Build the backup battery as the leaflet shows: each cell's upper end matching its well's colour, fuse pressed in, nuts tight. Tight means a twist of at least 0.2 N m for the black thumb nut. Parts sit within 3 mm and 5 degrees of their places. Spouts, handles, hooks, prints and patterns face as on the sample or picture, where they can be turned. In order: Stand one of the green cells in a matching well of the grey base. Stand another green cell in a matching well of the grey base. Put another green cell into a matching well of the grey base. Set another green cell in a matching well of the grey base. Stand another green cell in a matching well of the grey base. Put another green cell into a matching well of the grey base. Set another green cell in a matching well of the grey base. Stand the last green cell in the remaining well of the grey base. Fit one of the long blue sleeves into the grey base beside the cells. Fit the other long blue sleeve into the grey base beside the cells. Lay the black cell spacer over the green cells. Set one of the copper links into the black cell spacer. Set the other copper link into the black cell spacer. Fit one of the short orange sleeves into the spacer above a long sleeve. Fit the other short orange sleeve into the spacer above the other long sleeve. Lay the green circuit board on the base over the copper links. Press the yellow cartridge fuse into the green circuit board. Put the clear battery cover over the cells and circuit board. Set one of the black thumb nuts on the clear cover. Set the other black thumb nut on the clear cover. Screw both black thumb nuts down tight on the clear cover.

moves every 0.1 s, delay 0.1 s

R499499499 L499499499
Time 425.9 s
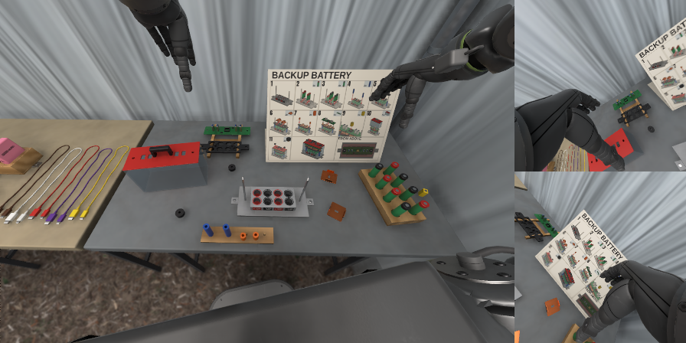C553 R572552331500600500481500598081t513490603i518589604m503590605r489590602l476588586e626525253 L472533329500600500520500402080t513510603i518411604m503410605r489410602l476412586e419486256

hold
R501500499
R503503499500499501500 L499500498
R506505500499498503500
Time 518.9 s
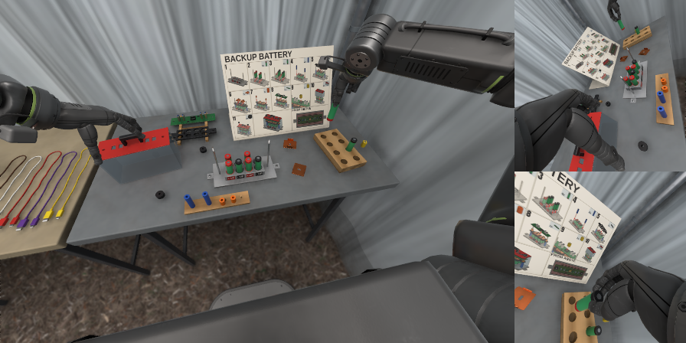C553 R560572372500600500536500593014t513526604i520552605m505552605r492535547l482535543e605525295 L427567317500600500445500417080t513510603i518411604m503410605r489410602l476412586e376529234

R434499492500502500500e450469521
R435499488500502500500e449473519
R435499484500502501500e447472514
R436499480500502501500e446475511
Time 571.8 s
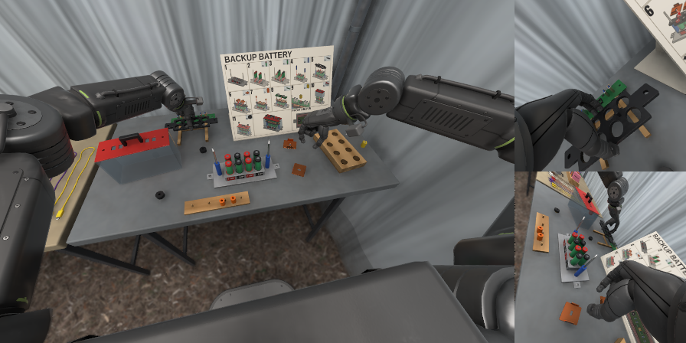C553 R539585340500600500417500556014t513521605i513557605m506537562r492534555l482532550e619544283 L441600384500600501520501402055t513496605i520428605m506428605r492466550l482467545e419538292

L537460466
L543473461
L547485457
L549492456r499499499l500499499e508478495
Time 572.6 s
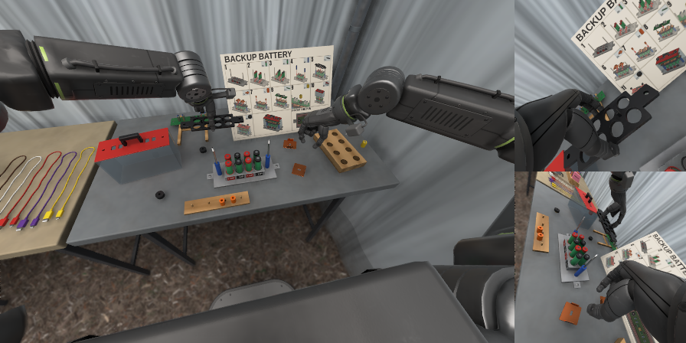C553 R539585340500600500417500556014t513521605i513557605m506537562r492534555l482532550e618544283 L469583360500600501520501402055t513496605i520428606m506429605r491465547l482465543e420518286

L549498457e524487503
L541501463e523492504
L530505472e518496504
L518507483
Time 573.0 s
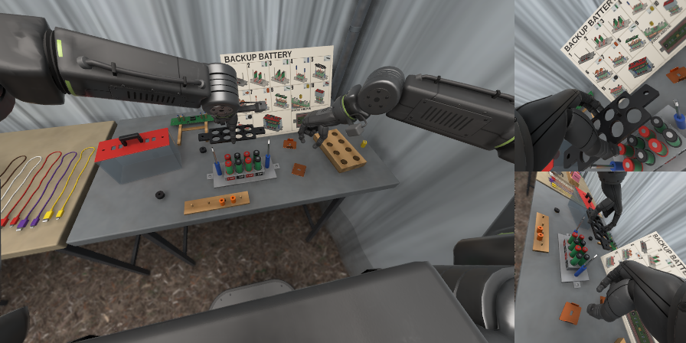C553 R539585340500600500417500556014t513521605i513557605m506537562r492534555l482532550e618544283 L485583347500600501520501402055t513496605i520428606m506429605r491465547l482465543e428513287

L508504491
hold
hold
hold
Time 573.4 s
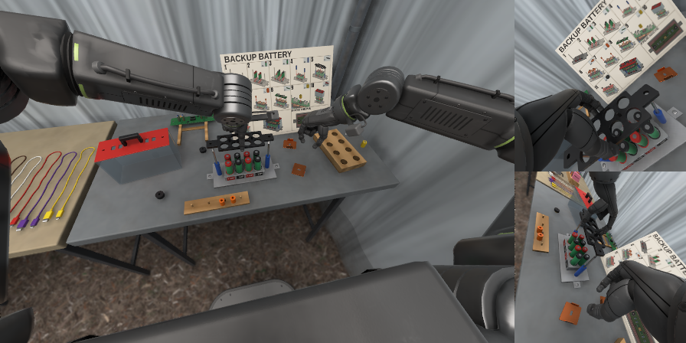C553 R539585340500600500417500556014t513521605i513557605m506537562r492534555l482532550e618544283 L490585343500600500520500402055t513496605i520428606m506428605r491465547l482465543e430513288

hold
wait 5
L499499500500501499500
L499499502500501497500
hold
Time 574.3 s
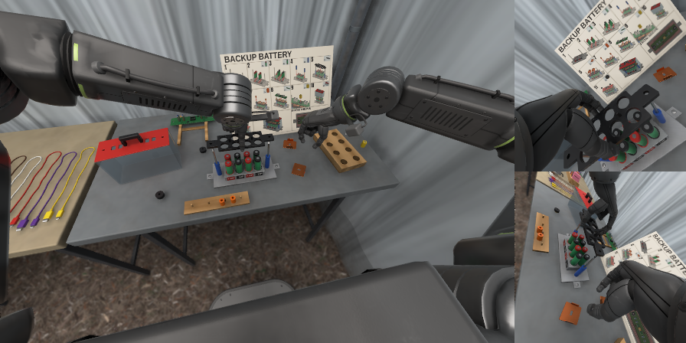C553 R539585340500600500417500556014t513521605i513557605m506537562r492534555l482532550e618544283 L490585343501600500519500402055t513496605i520428606m506428605r491465547l482465543e430513288

hold
hold
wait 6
L500500499
L499502499
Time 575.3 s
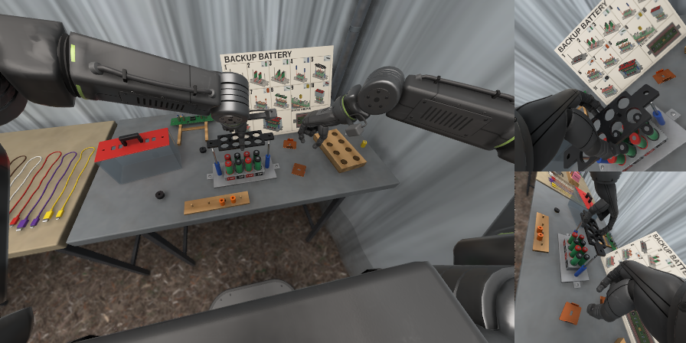C553 R539585340500600500417500556014t513521605i513557605m506537562r492534555l482532550e618544283 L490585343503600500519499402055t513496605i520428606m506428605r491465547l482465543e429514288

L499504499
L499505499
L499506499
L500507498
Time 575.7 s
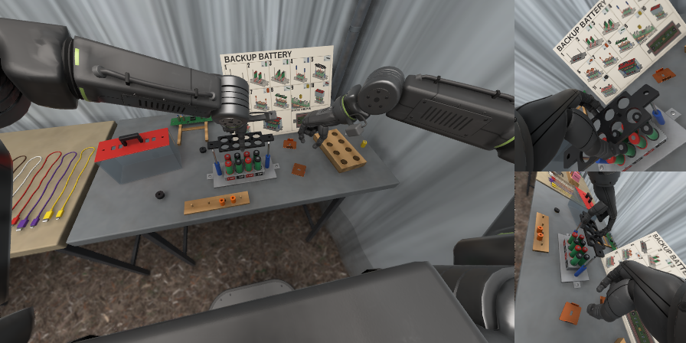C553 R539585340500600500417500556014t513521605i513557605m506537562r492534555l482532550e618544283 L490586344503600500519499402055t513496605i520428606m506428605r491465547l482465543e429514288

L499507498
L499506499
L499503499
hold
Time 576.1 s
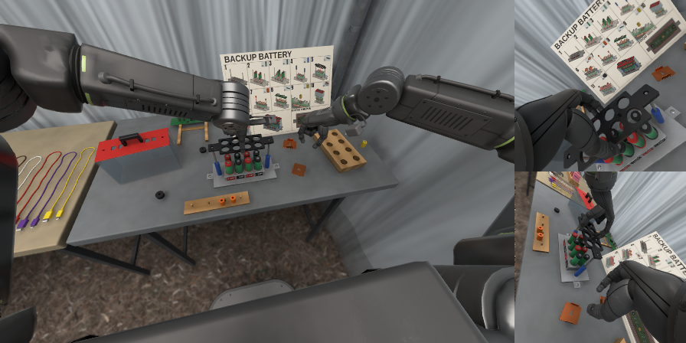C553 R539585340500600500417500556014t513521605i513557605m506537562r492534555l482532550e618544283 L490588343503600500519499402055t513496605i520428606m506428605r491465547l482465543e429516289

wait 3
L499502499
L499507499
L499515499
L499523498
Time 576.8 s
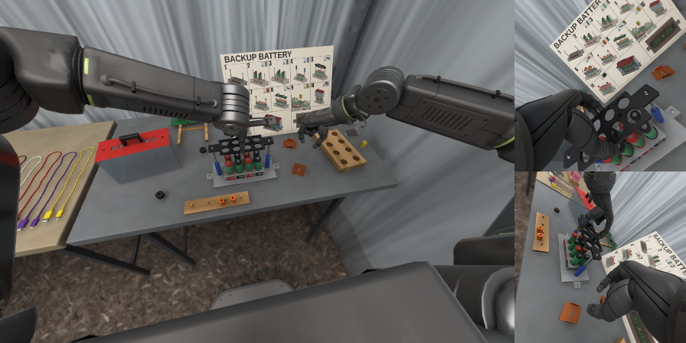C553 R539585340500600500417500556014t513521605i513557605m506537562r492534555l482532550e618544283 L490589344503600500519499402055t513496605i520428606m506428605r491465547l482465543e430516289

L500528499e499525510
L500529498e499527510
L499524499t502481498m499509499r500499500
L499517499
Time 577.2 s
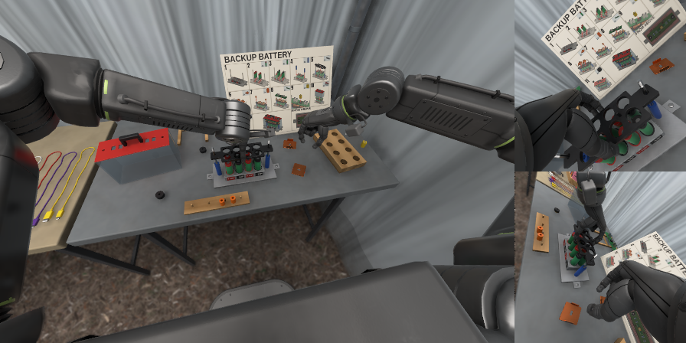C553 R539585340500600500417500556014t513521605i513557605m506537562r492534555l482532550e618544283 L490598343503600500519499402055t513496605i520428606m506428605r491465547l482465543e429523292

L499513498
L499512498
hold
L499505499
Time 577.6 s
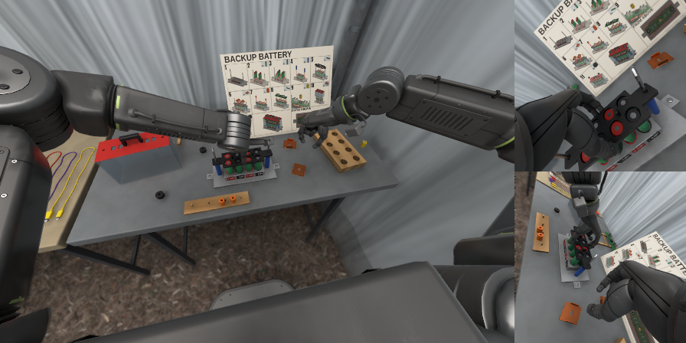C553 R539585340500600500417500556014t513521605i513557605m506537562r492534555l482532550e618544283 L490604343503600500519499402055t514496604i520428606m505428605r491464547l482465543e429527293

hold
hold
Lt500481499
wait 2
Rt500499500i500502501m500500501
Rt500493501i501510502m499500510
Rt500482501i502520502m498512530
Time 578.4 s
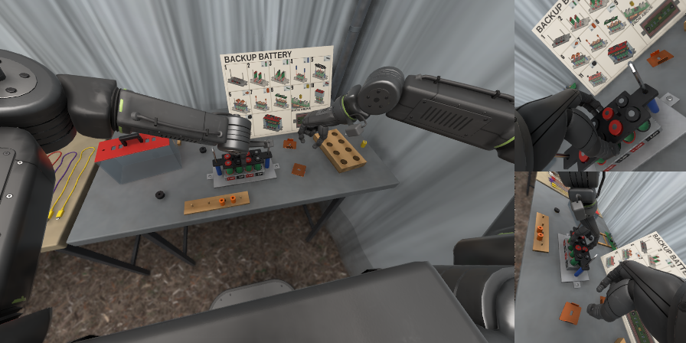C553 R539585340500600500417500556014t513521605i513558605m506537562r492534555l482532550e618544283 L490605343503600500519500402055t513496604i520428606m505428605r491464547l482465543e430528293

Rt500474499i505525499m499535539
Rt500476497i505521497m500546531
Ri505512497m502541513
Ri503506498m501523502
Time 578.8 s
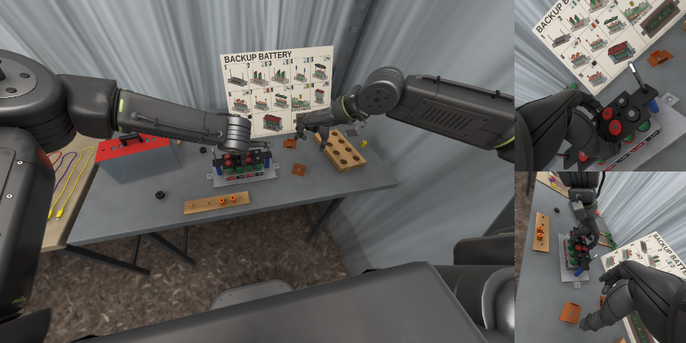C553 R539585340500600500417500556065t513497605i517583606m504566603r492534555l482532550e618544283 L490605343503600500519500402055t513496604i520428606m505428605r491464547l482465543e430528294

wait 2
Rm500501500
hold
Lt499481499
hold
Lt500491500i500505500m500505500
Lt501500500i501500500m500501500
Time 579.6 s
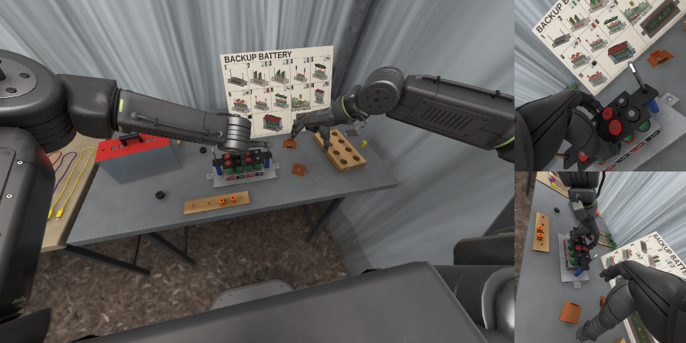C553 R539585340500600500417500556081t513490603i520589604m505590605r492534555l482532550e618544283 L490605343503600500519500402056t513496604i520428606m505428605r491464547l482465543e430528294

Lt500501500i500499500m500499500
Lt500501500i500498500m500498500
Lt500501500i500498500m500498500
Lt500502500i500497500m500497500
Lt500504500i500495500m500494500r500502502l500500501
Lt500503500r500502503l501502504
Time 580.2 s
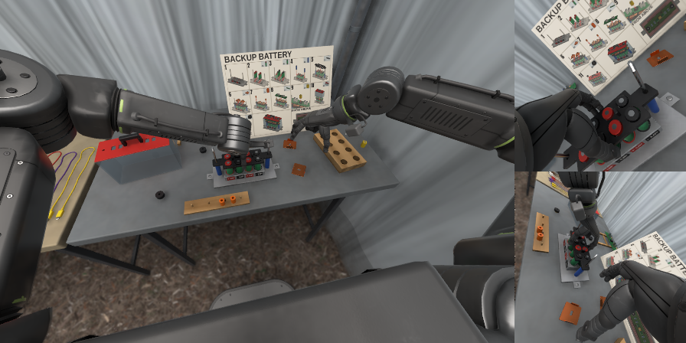C553 R539585340500600500417500556081t513490603i520589604m505590605r492534555l482532550e618544283 L490605343503600500519499402062t513499604i520424606m505425605r491464547l482465543e430528293

Lt499501500r500501505l500501503
Lr500501504
Li500499500r500500502l501501502
Lr500500502l501501503
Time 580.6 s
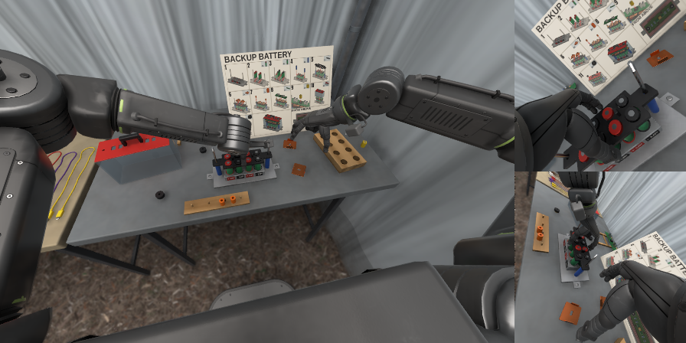C553 R539585340500600500417500556081t513490603i520589604m505590605r492534555l482532550e618544283 L490605343503600500519499402068t513501604i520421606m505420605r491466552l481466546e430528293

L499498499
Lr500500502
L499494499r500500502l500500501
L499488499l500500501
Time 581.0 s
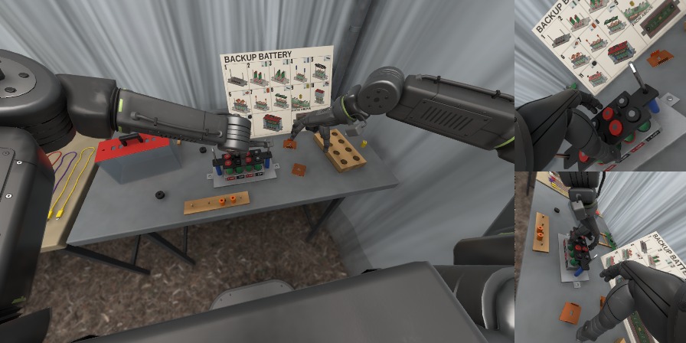C553 R539585340500600500417500556081t513490603i520589604m505590605r492534555l482532550e618544283 L490605343503600500519499402068t512501604i520420606m505420605r491466554l482467549e430528293

L495476497500503500500
L487463493500508500500e480477485
L477455490500514501500e467472477
L467454490500518501500e457475471
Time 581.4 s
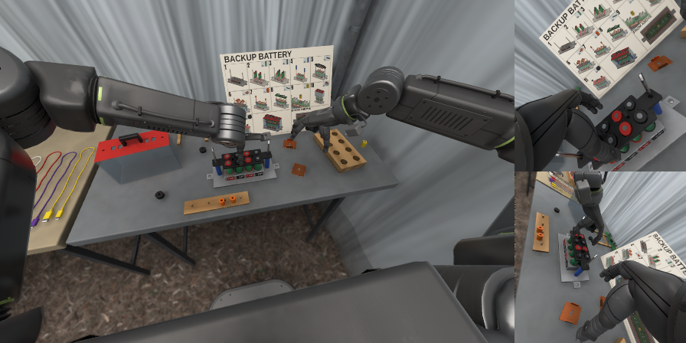C553 R539585340500600500417500556081t513490603i520589604m505590605r492534555l482532550e618544283 L488596342502600500514500401068t512501604i520420606m505420605r491466555l482467550e426524291

L458463493500521501500e450485468
L451477497500522500500e448496467
L447490497500522500500
L445497493500523500500
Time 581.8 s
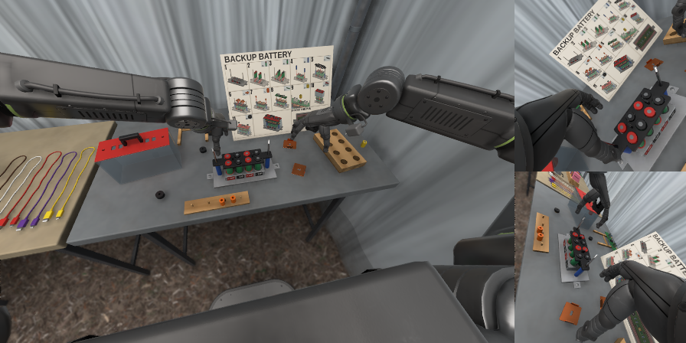C553 R539585340500600500417500556081t513490603i520589604m505590605r492534555l482532550e618544283 L474585341502600499490500401068t512501604i520420606m505420605r491466555l482467550e411517281

L445498484501523501500
L447499474501523501500
L451499465500522501500e456513450
L456500459500521501500e461514448
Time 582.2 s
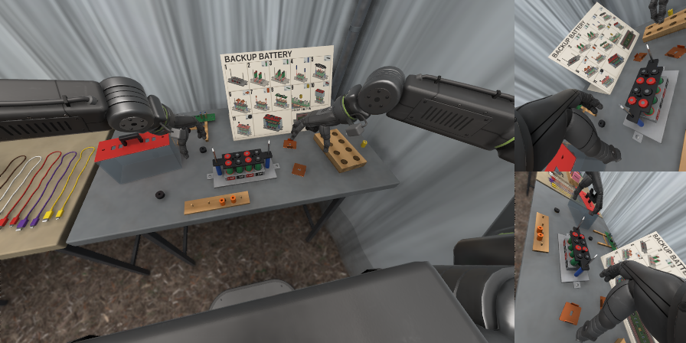C553 R539585340500600500417500556081t513490603i520589604m505590605r492534555l482532550e619544283 L456585335501600500464500407068t512501604i520420606m505420605r491466555l482467550e394521267

L465500460500518501500
L474500466500514501500
L484500476499509500500
L492500487499505500500
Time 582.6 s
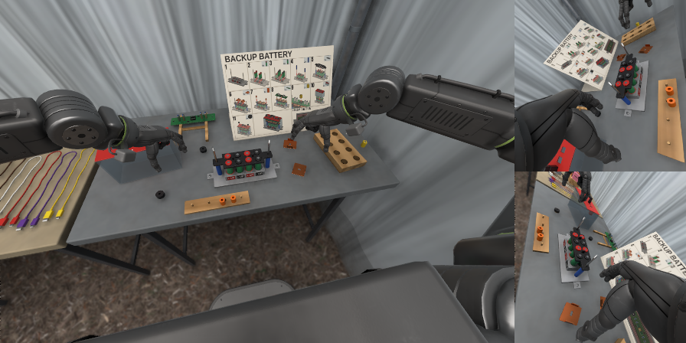C553 R539585340500600500417500556081t513490603i520589604m505590605r492534555l482532550e619544283 L445584323500600501447501415068t512501604i520420606m505420605r491466555l482467550e382526251

hold
hold
hold
hold
hold
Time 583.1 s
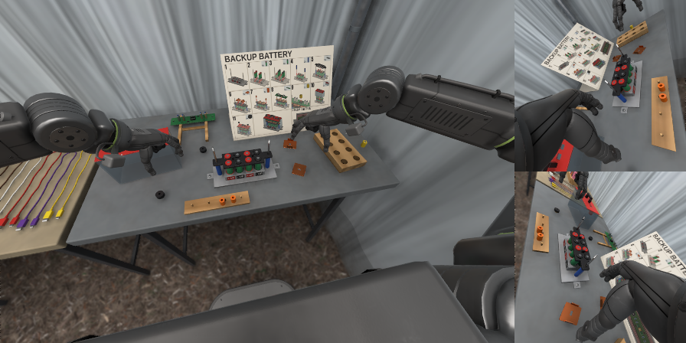C553 R539585340500600500417500556081t513490603i520589604m505590605r492534555l482532550e619544283 L444585321500600500444500417068t512501604i520420606m505420605r491466555l482467550e380528248

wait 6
R500501499t500501501i500499501
R500507501500498500500t500511502i500490501m500494500 L500500500
R500517503500495500500t500516501i500485501m500488500e498500503
R501533506500491500500m500488500
R501546509500487500500t500503500i500497500m500489500
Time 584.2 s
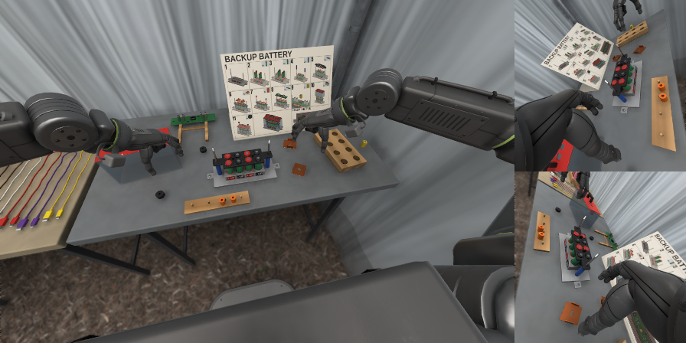C553 R539587341500600500416500554070t513499605i520579606m505584605r492534555l482532550e618544284 L444585321500600500444500417068t512501604i520420606m505420605r491466555l482467550e380528248

R502555510501485500500t500502500i500497500m500495500
R502556510501485500500m500496500
R501547507501489500500
R501534504
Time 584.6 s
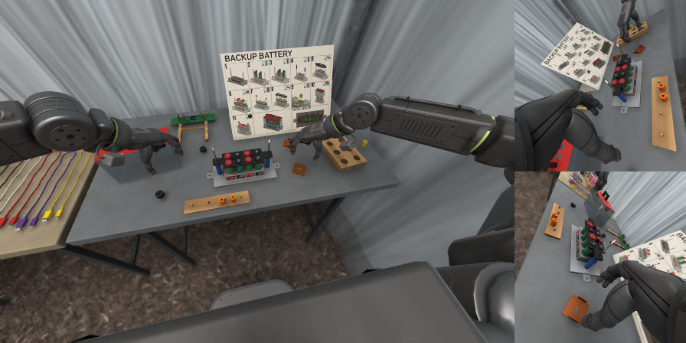C553 R540604344500600500408500540056t513505605i520573605m505574605r492534555l482532550e616548287 L444584321500600500444500417068t512501604i520420606m505420605r491466555l482467550e380527248

R500519501500497500500 L500499498
hold
R500502499
hold
